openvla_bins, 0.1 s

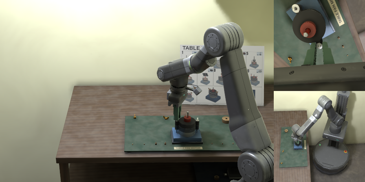R 172 108 1943, 0 89 46, -43 42 -80, 13. Camera 1965, 0 -89 -46

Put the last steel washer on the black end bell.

127 130 129 128 128 128 21
